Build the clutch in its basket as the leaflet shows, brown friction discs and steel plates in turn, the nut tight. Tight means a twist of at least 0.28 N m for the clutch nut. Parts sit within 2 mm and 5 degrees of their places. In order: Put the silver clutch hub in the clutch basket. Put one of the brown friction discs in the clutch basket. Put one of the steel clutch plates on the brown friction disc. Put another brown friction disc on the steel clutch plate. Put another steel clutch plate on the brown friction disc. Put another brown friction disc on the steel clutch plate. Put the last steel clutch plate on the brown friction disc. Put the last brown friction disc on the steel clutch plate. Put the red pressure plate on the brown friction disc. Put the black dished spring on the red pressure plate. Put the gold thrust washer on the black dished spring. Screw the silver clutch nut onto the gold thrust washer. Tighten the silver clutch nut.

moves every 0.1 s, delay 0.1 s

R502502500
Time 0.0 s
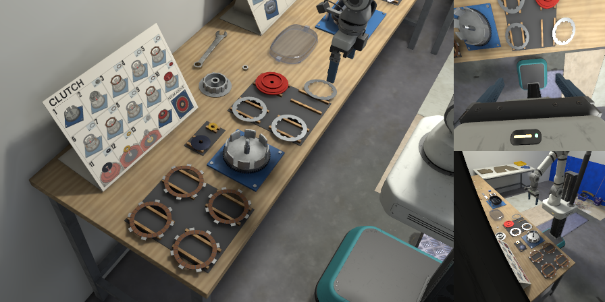C550 R584712497501600500557500582110e657602450

B503500500
B512500500
B522500500
B531500500
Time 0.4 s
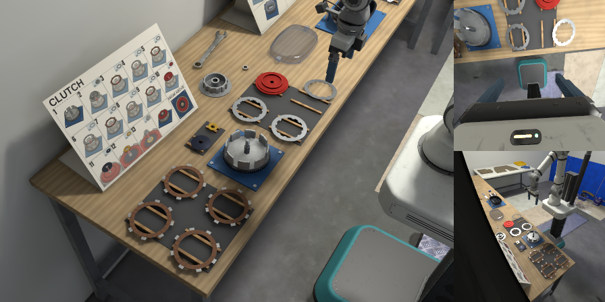C550 R583711497501600500557499582110e655602451

B537500500
B538500500
B535500499
B529500499
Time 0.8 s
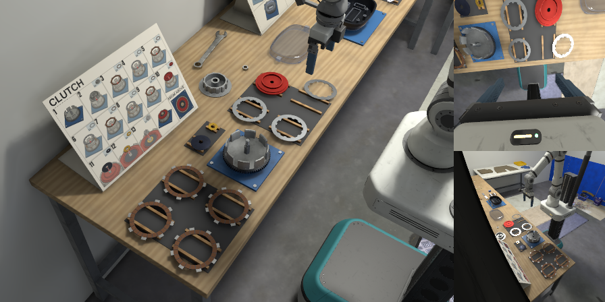C550 R569712508501600499557500582110e637603463

B520500499
R512493483
hold
hold
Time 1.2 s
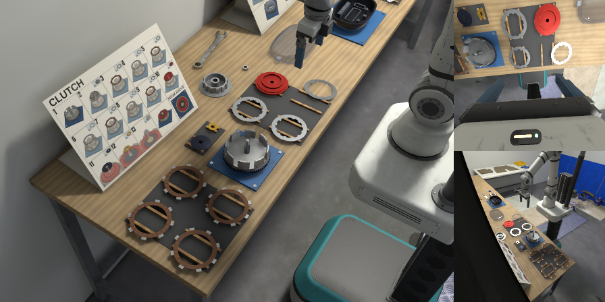C550 R565711510500600500557500582110e634602465

hold
hold
hold
hold
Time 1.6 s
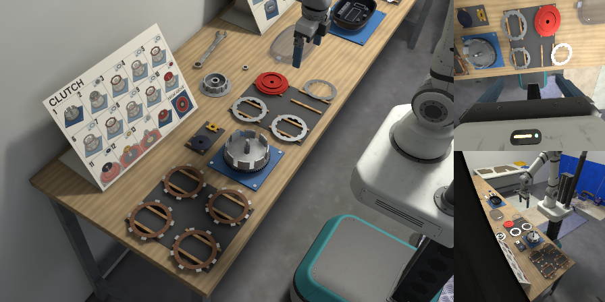C550 R562713515502600498558500582110e631603468

hold
hold
hold
R494507508499500500460
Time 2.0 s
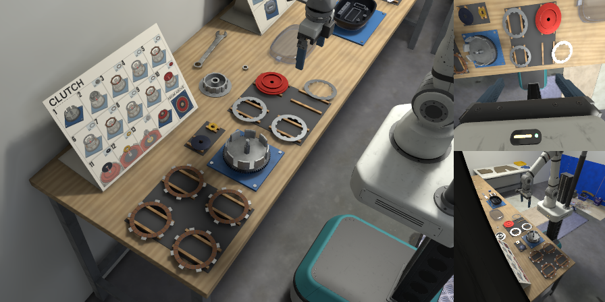C550 R565711509500600501557499582110e634602466

R487513514499500500460
R477521520500500500460
R470528523500500500460
R465532523500500500460
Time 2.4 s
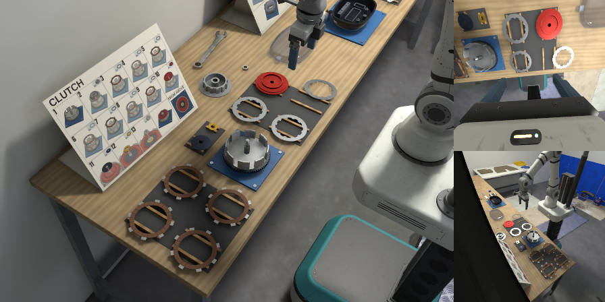C550 R558717515501600500557499582095e625604472

R463534522500499500460
R463533520500499501461
R465531516
R467528511
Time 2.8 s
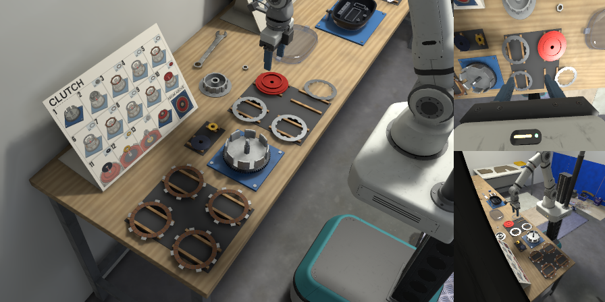C550 R541732527502600498557500582059e607611483

R465530515
R461535524
R460536526
R462534524
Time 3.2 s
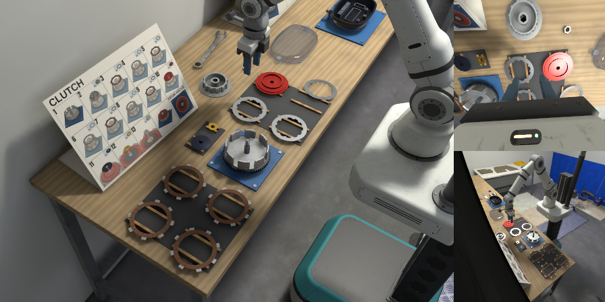C550 R525746535501600499557500582043e590622493

R464531519
R464532520
R464532522500499501500
R470527519
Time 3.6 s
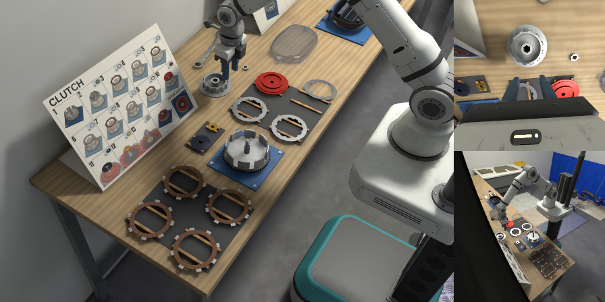C550 R510759545501600499557500582043e576638502

R477521514
R485514510
R490509507
R496504503
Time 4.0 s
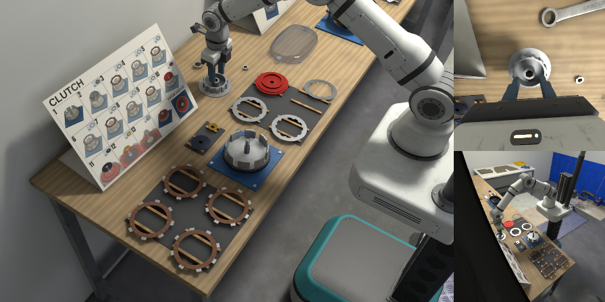C550 R500768551501600499556500583043e568652507

hold
R501500500
hold
R502501500
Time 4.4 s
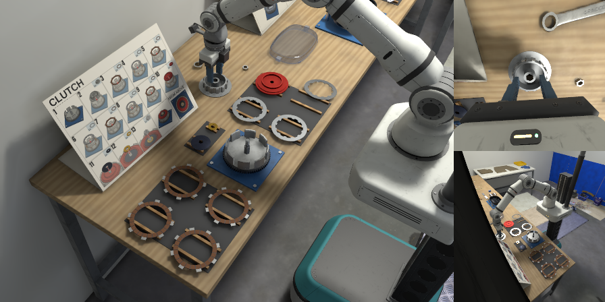C550 R499768551500600499556500583043e567653508

R502504500
R501508500
R501512500
R501514500
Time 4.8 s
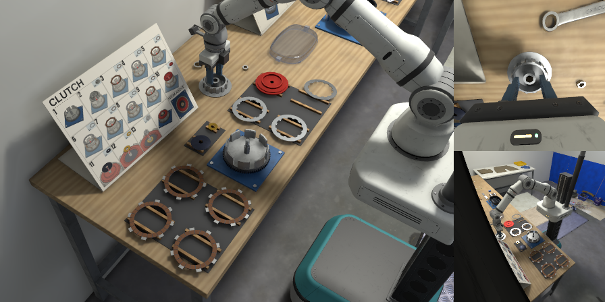C550 R499771552500600499556500583043e567655508

R502512500
R501509500
R501505500
R502503499
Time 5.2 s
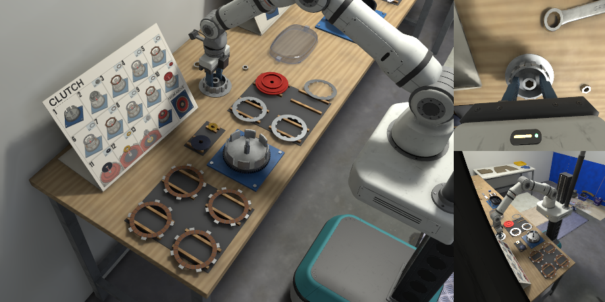C550 R499775552500600499556500583043e565657509

hold
hold
R502500500500500501460
R502500500500500501460
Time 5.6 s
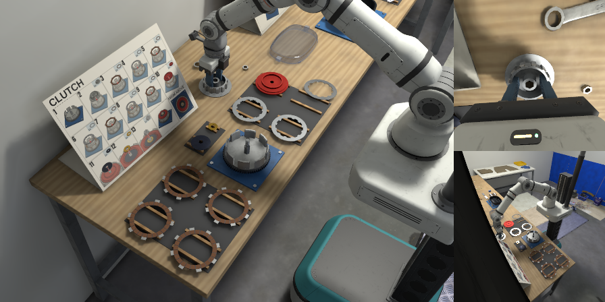C550 R499776552500600499556500583043e565658509

R502500500500500500460
R501500500500500500465
hold
hold
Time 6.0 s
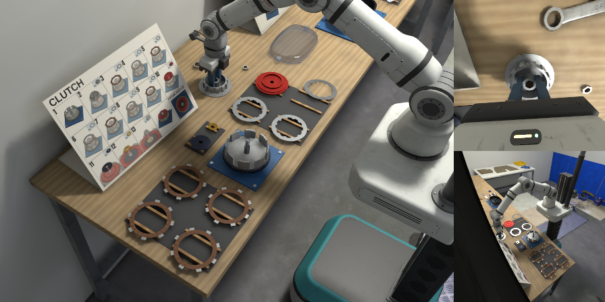C550 R499775552500600499556500583026e565658509

hold
hold
hold
hold
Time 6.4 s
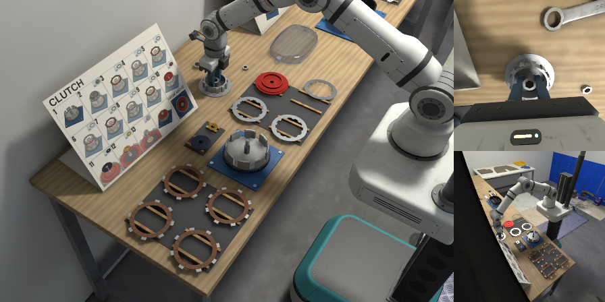C550 R499775552500600499556500583025e565658509

R502494499
R502486499
R503474497
R504464492
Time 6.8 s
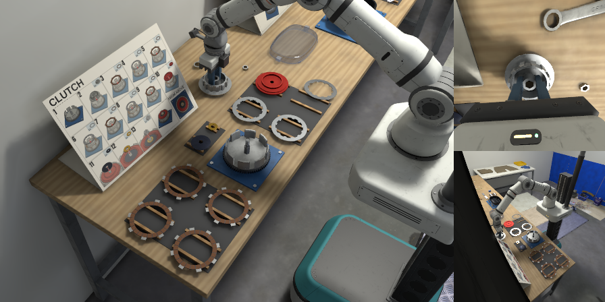C550 R499770551500600499556501583025e567654508

R508462480
R512467467
R516476456
R517484452500499500500
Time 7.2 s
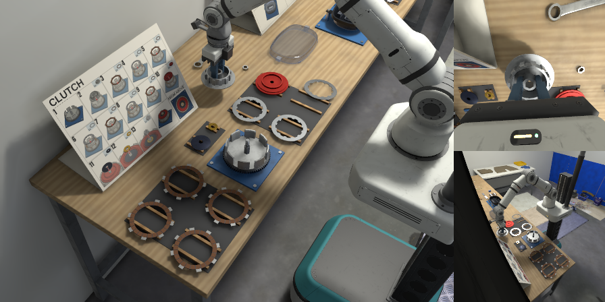C550 R502758542500600500556501583025e571644502

R518491450
R518494449
R518495449
R518495449
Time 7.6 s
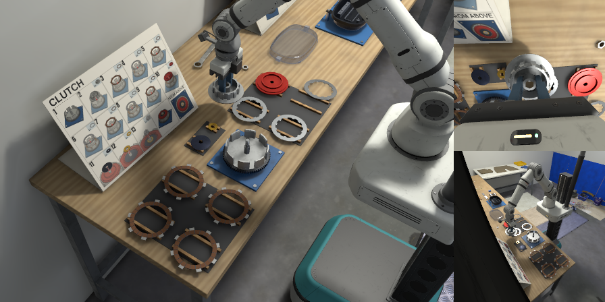C550 R509754518499600500555500583025e577630488

R518495449
R518495449
R518494449
R519495450
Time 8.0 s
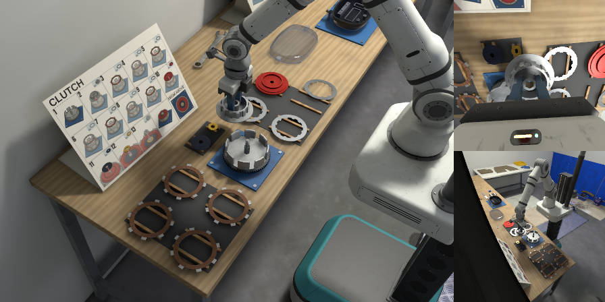C550 R515752499500600500555500583025e580625480

R518495452
R516496455
R513496462
R512497469
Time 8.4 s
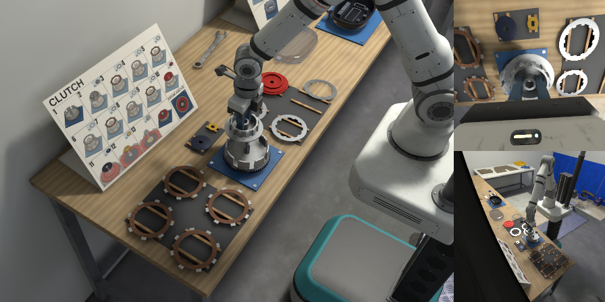C550 R520750480500600500555500583025e585620470

R509497479499499500500
R506498486
R503499493
hold
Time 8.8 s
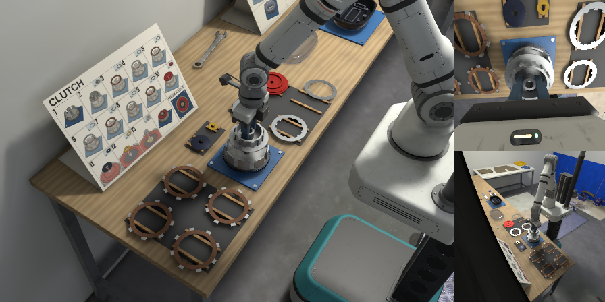C550 R523749472500600499555501584025e587618465

hold
hold
hold
hold
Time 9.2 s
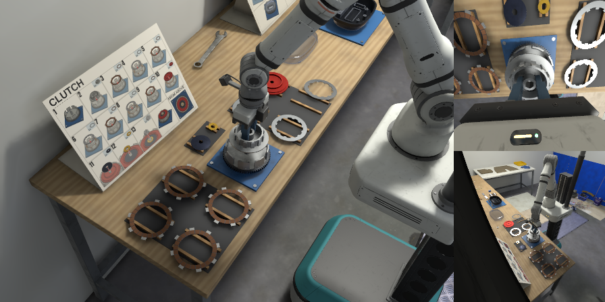C550 R523749471500600499555501584025e587618465

R502500500
hold
hold
hold
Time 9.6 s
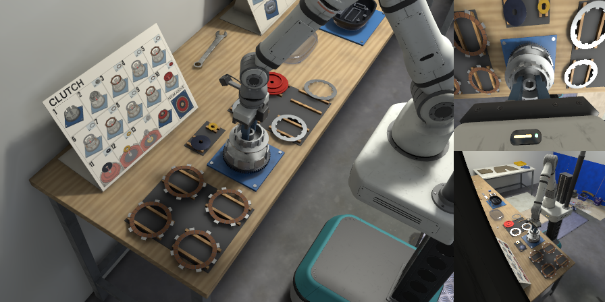C550 R523750471500600499555501584025e587618465

R502500501
R501501503
R501506502
R501512500
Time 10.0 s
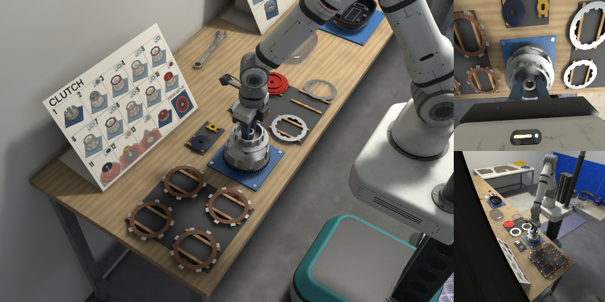C550 R523750472500600499555501584025e587618465

R501517499501500500500
R501518500
R502515500
R502512500
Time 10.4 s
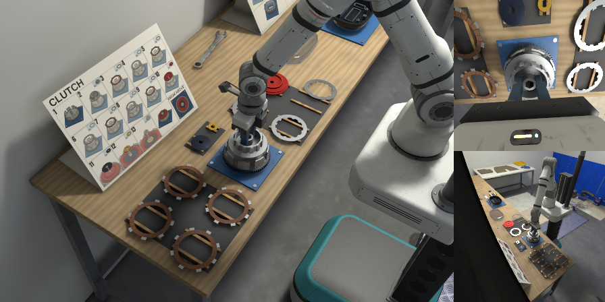C550 R523757472500600500555500584025e582621465

R502512499
R502514499
R503515499
R503513499
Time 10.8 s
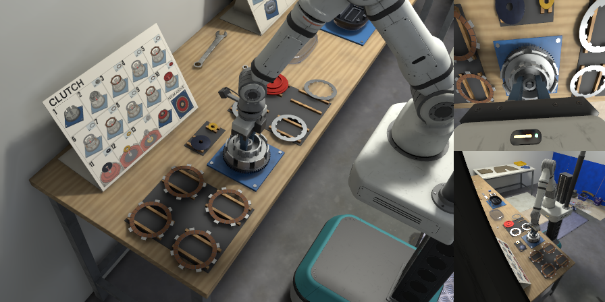C550 R522762472499600500555500584025e579624465

R503508499
R503504499500500499513
hold
hold
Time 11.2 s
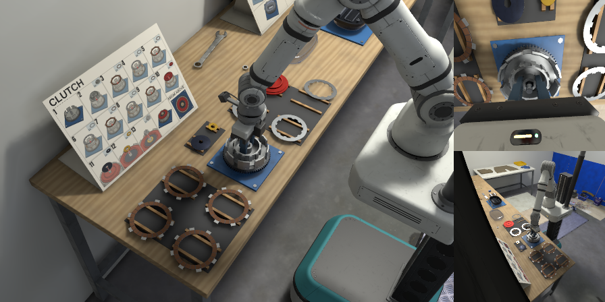C550 R523765472500600500555500584029e576626466

hold
hold
hold
R501494500
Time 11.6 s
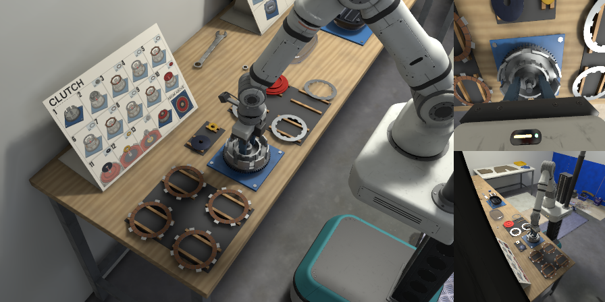C550 R523765472500600500555500584038e576626466

R501485500
R502474500
R501468499
R496473495500501501500
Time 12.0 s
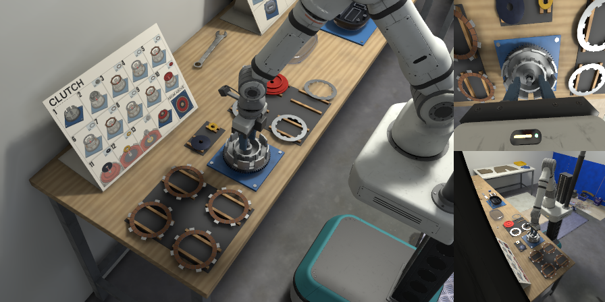C550 R523758472500600500555500584038e580623465

R488482489500501500492
R476492480
R466498472
R461501466
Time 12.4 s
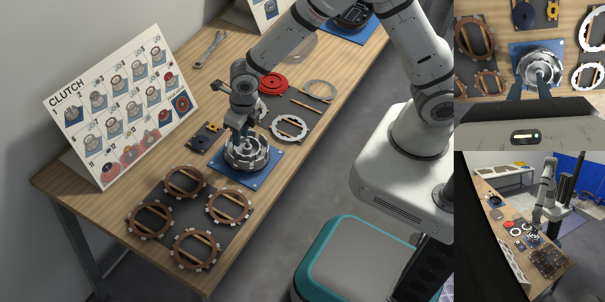C550 R515751467500600500555500583030e583621463

R459500464500501501500
R458500464
R458500464
R458500464499501500500
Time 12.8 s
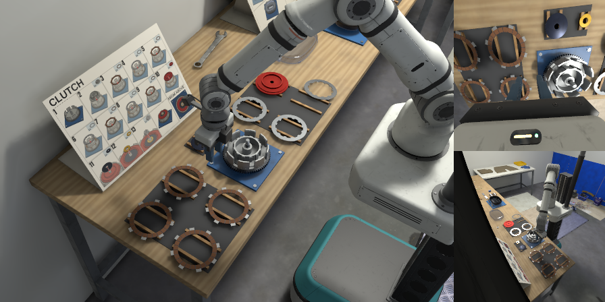C550 R497751453500600500556500583030e573629456

R458500465
R458500465
R459501465
R463503468
